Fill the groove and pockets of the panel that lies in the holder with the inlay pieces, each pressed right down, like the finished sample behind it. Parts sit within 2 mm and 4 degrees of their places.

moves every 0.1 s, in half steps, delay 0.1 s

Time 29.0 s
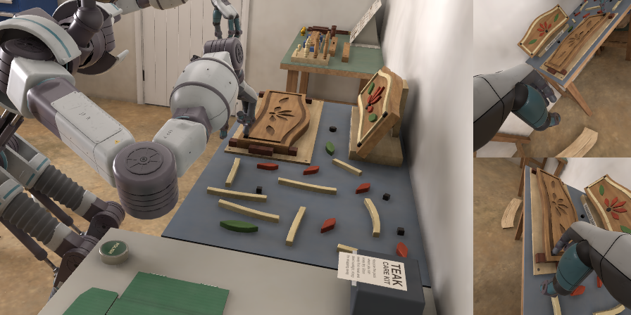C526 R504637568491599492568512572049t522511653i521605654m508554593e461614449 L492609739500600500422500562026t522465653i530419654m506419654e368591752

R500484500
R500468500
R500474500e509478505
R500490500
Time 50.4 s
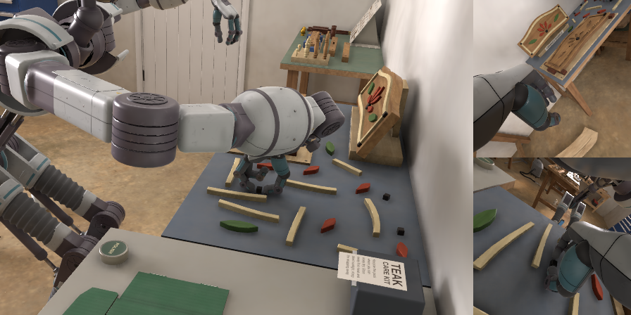C526 R520654511496600501404496527009t524537633i526579636m509554592e461586445 L492609739500600500422500562026t522465653i530419654m506419654e368590752

Rt500501500i500498500
Rt500504500i501495500
hold
Rt500504500i501495500
Rt500503500i500495500
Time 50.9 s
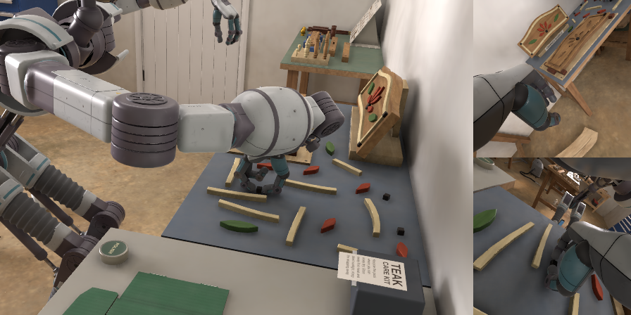C526 R520654511496600501404496527004t524540633i527575636m509554593e461586445 L492609739500600500422500562026t522465653i530419654m506419654e368590752

Rt500503500i500495500
Rt500499500i500499500
Rt500501499i500498498m500500498
Rm500499496
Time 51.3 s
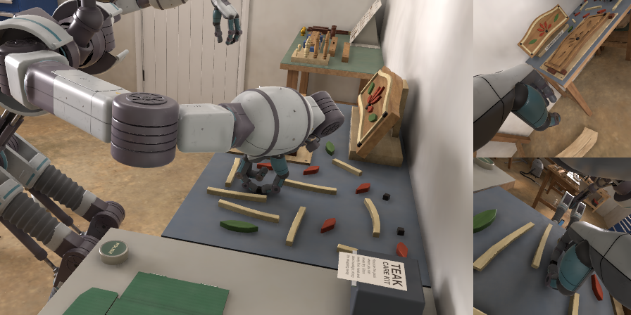C526 R520654511496600501404496527001t524541634i527572636m509554593e461586445 L492609739500600500422500562026t522465653i530419654m506419654e368590752

Rt501504499i501496499
Rm500500496
Rt500503499m500500496
Rm500500496
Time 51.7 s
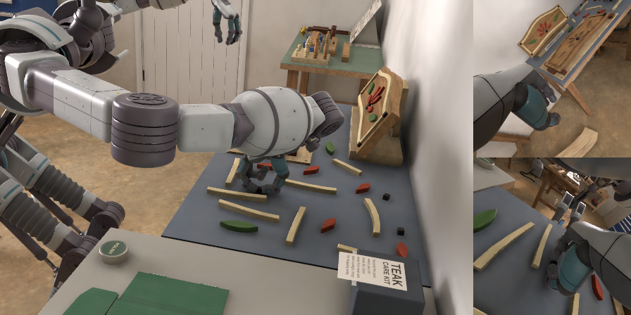C526 R520654511496600501404496527000t524542633i527571636m509553589e461586445 L492609739500600500422500562026t522465653i530419654m506419654e368590752

Rm500500497
R500496500
R500488500m500501498
R500476500
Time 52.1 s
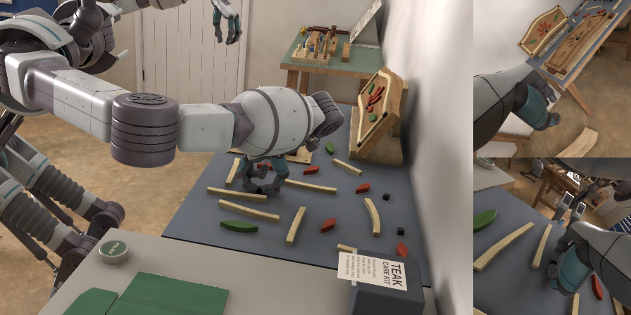C526 R520654511496600501404496527000t524541633i527571636m509554585e461586445 L492609739500600500422500562026t522465653i530419654m506419654e368590752

R500466503500502500500
R503446515500504500500e502472504
R505432535500508500500e511468512
R508446572500516500500e524474527
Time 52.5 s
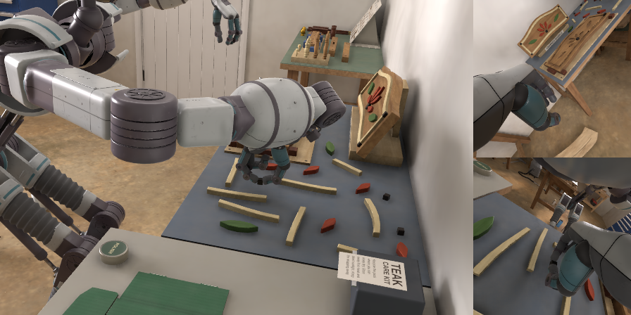C526 R520646512496600502404496528001t524541633i527571636m509554583e461583445 L492609739500600500422500562026t522465653i530419654m506419654e368590752

R510474604499522502500e535492539
R516490619500524500500e542496547
R513506622502528501500e542502550
R515500621503530500500e537496549
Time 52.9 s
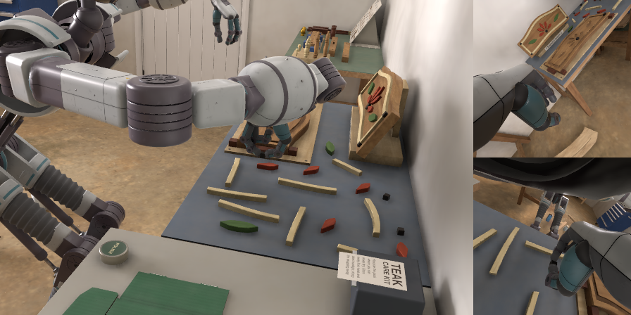C526 R522639532497600501409496542001t524541633i527571636m509554583e468580453 L492610739500600500422500562026t522465653i530419654m506419654e368591752

R513500619503532500500e534504546
R510504620503534500500e531506544
R513502622501536498500e530502545
R513502622501536498500e529500547
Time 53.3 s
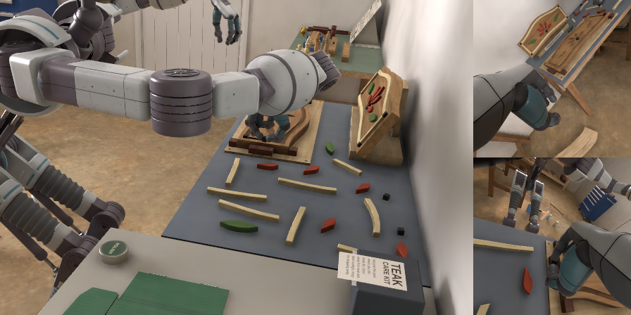C526 R525638558496600502422496562001t524541633i527571636m509554583e476579464 L492609739500600500422500562026t522465653i530419654m506419654e368591752

R513504622503536500500e526496547
R513502622504538498500e525490549
R512502621503538497500e525492552
R513502619503538497500e524492553
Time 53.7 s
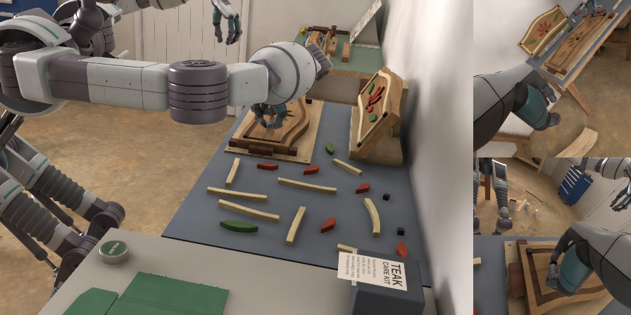C526 R528638585497600503441496581001t524541633i527571636m509554583e483577476 L492609739500600500422500562026t522465653i530419654m506419654e368591752

R515502621504540498500e523484557
R516502622504540498500e524480566
R513502622503538497500e521478569
R513502622503538497500e519470575
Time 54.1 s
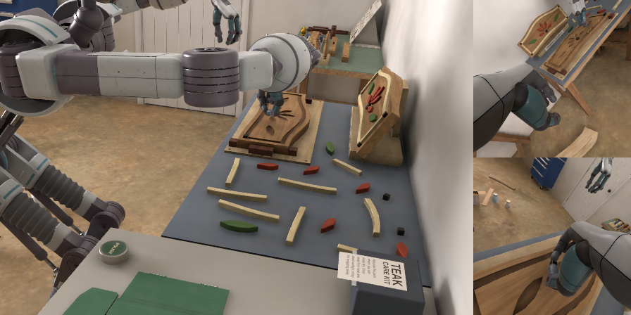C526 R531639611497600504467496594001t524541633i527571636m509554583e489574491 L492609739500600500422500562026t522465653i530419654m506419654e368591752

R513502622503536497500e515462582
R513502622503536497500e513462591
R513502622503536497500e507458596
R515502621501534496500e502456602
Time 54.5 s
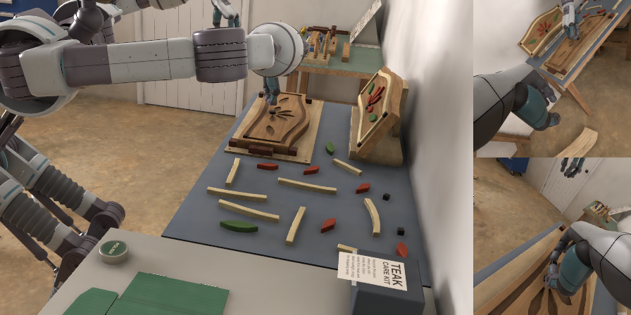C526 R534639637499600504493496600001t524541633i527571636m509554583e492566510 L492609739500600500422500562026t522465653i530419654m506419654e368591752

R512502621501532496500e504486602
R513502622501530496500e508526597 Le500498500
R515502621503528497500e508552594
R514508612503524497500e505562595
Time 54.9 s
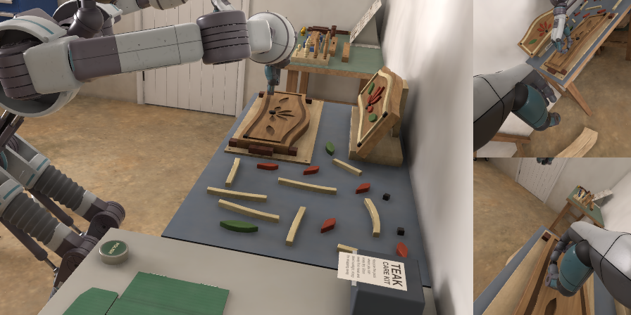C526 R537638664500600504516496599001t524541633i527571636m509554583e494564532 L492609739500600500422500562026t522465653i530419654m506419654e368591752

R513508601503520497500e499560587
R508510572501514496500e496554559
R505514538501508496500e499544533
R504512514t502503499e501534511
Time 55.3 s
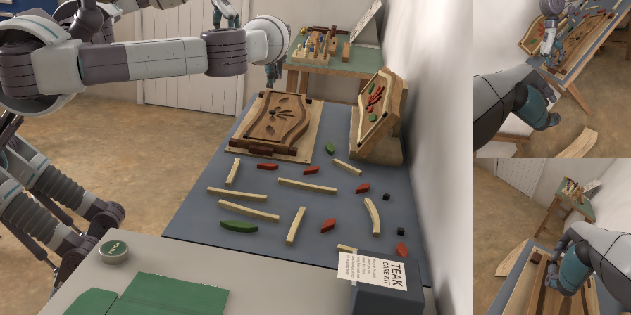C526 R539640685501600504530496595001t524541633i527571636m509554583e494577551 L492610739500600500422500562026t522465653i530419654m506419654e368590752

R502506504e502524501
Re501512498
hold
hold
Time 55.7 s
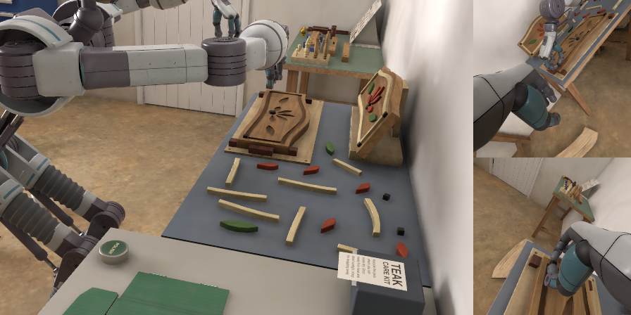C526 R539641686502600505531495595001t525541633i527571636m509554583e494583552 L492609739500600500422500562026t522465653i530419654m506419654e368590752

hold
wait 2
R501502498
hold
R501500498
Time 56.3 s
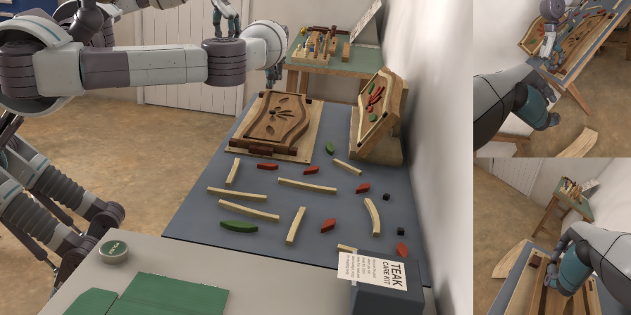C526 R539641687502600505531495595001t525541633i527571636m509554583e494583552 L492609739500600500422500562026t522465653i530419654m506419654e368590752

hold
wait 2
R500506503501500498500
R500512503500498497500
R500514503500498497500
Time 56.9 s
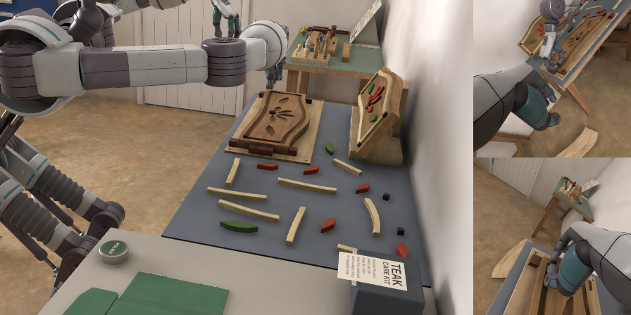C526 R540642687503600505531494595001t525541633i527571636m509554583e494583552 L492609739500600500422500562026t522465653i530419654m506419654e368590752

R502510501
hold
hold
R500500500
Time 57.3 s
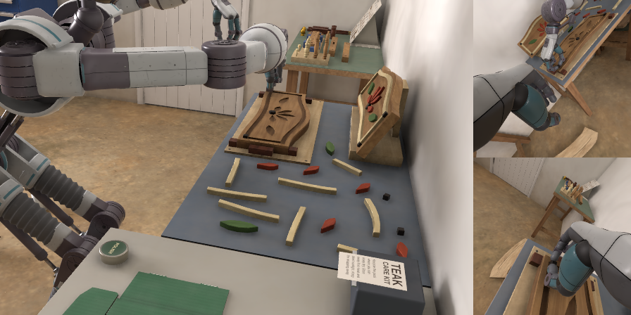C526 R540644687504600505530494595001t525541633i527571636m509554583e494584552 L492609739500600500422500562026t522465653i530419654m506419654e368590752

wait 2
R499500502
hold
R499502502
hold
R500506500
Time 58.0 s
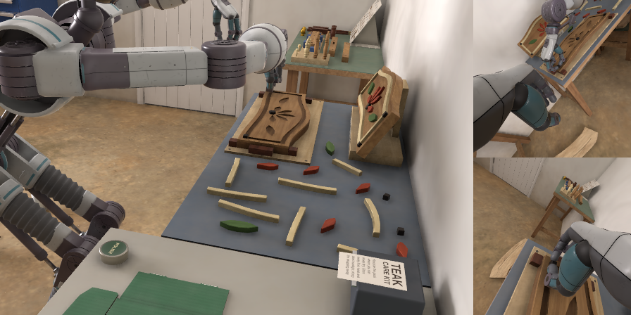C526 R540644687504600505530494595001t525541633i527571636m509554583e494584552 L492609739500600500422500562026t522465653i530419654m506419654e368590752

R500508500t500502499i500498498
Rt500501500i500499500
Rt500499500i500501500
hold
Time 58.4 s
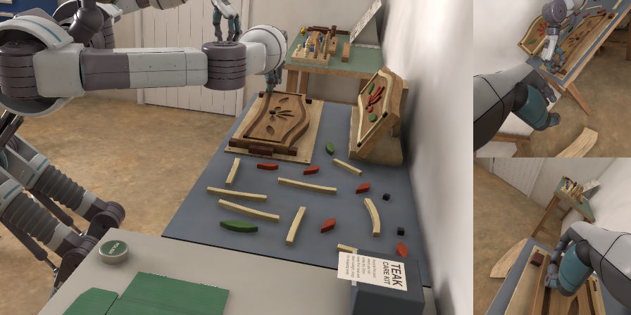C526 R540645687504600505530494595002t525541634i527571636m509554583e494585552 L492609739500600500422500562026t522465653i530419654m506419654e368590752

Rt500499500i500501500
Rt500499500i500501500
Rt500497500i499504500
Rt500495500i499506500
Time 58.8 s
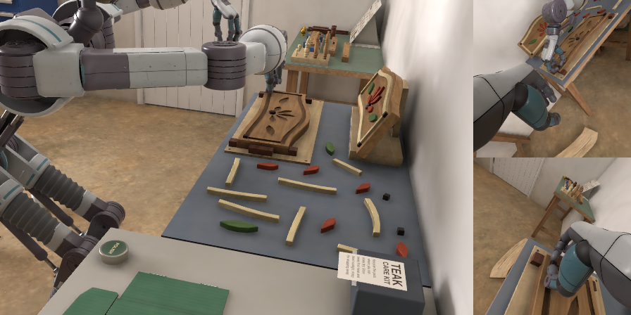C526 R540645687504600505530494595004t525539634i527572636m509554583e494585552 L492609739500600500422500562026t522465653i530419654m506419654e368590752

Rt500496500
Rt500499500i500502500
R500498500t500502500
R500486500
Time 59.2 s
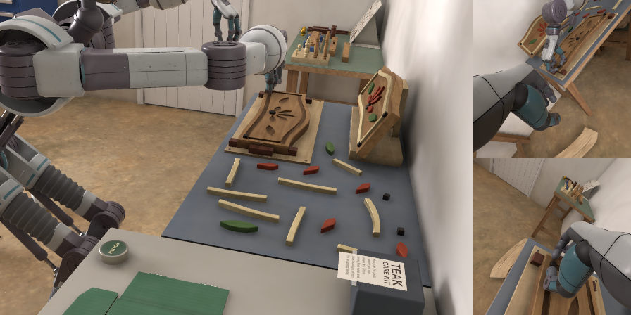C526 R540645687504600505530494595010t525536634i526578636m509554583e494585552 L492609739500600500422500562026t522465653i530419654m506419654e368590752

R500474497i500501500m500500503
R498480483m500500506
R497496469m500500507
R499512476m500500506e503502474
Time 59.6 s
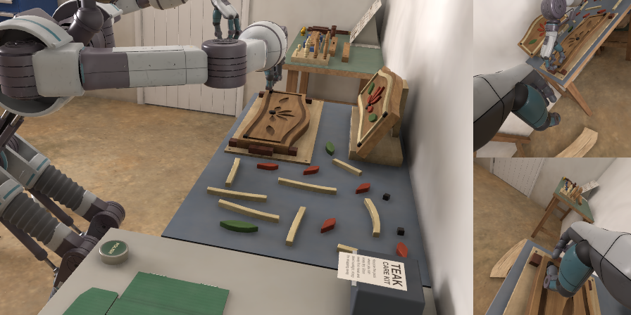C526 R539642685504600505530494595008t525538634i526578636m509554587e494583550 L492609739500600500422500562026t522465653i530419654m506419654e368590752

R499518492m500500504e500506490
R500514500e500506497
Rt499501500e500502500
hold
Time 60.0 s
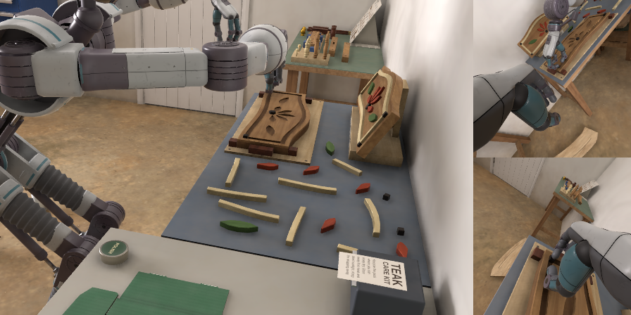C526 R539644683504600506530493595008t525538634i527578635m509554592e495584547 L492609739500600500422500562026t522465653i530419654m506419654e368590752

R500506500
Ri499501501 Li500499500
Lt500505501i501492502m500497501
Lt499519503i501480504m500485503
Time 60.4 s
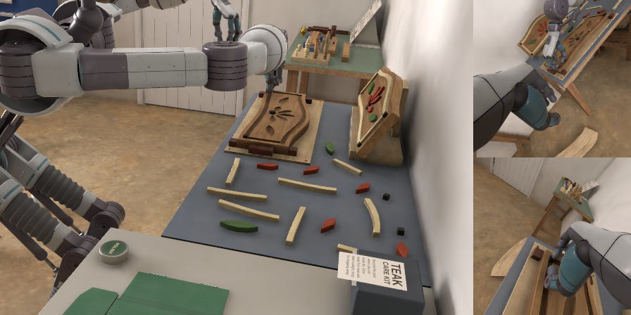C526 R539644683504600506530493595007t524539634i526578635m509554592e495584547 L492609739500600500422500562026t522465653i530419654m506418654e368590752

Lt500536501i503464502m501469503
Lt500541498i503463499m503466502
Lt501531496m503466498
Li501485496m502479496
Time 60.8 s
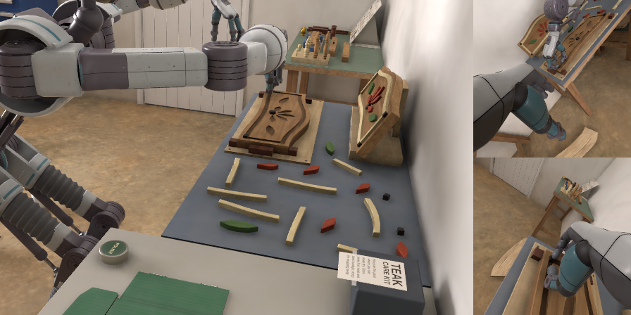C526 R539644683504600506530493595007t524539634i526578635m509554592e495584547 L492609739500600500422500562100t521503655i533380656m508386658e368590752

Lm501488497
Lt500502499
R500502500i499502502 Lt500499500i501500500m500501500
R500484500 Lt500496501i501504500m500506500
